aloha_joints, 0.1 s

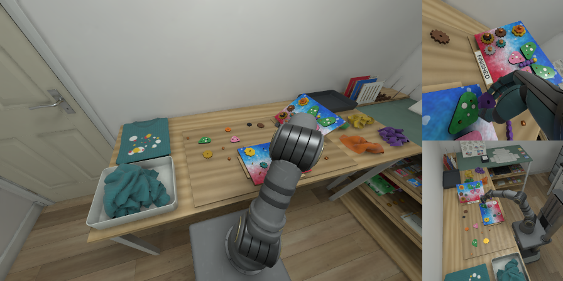R joints 35 24 -15 96 0 24 11, 419 -390 87, 1 0 -100, 55 -84 0, 29, tips 13 17 104, 18 59 105, 3 59 105. Torso joints 449. Base. Camera 18 138 622, 67 -17 -72, -25 -97 0
[0.604, 0.423, -0.260, 1.669, -0.003, 0.422, 0.188, 0.37, 0.013, 0.017, 0.104, 0.018, 0.059, 0.105, 0.003, 0.059, 0.105, 0.449, 0.000, 0.000, 0.000]

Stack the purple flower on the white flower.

[0.979, 0.274, -0.009, 1.870, 0.254, 0.373, -0.357, 0.18, 0.014, 0.036, 0.099, 0.017, 0.047, 0.102, 0.004, 0.053, 0.103, 0.449, 0.000, 0.000, 0.000]
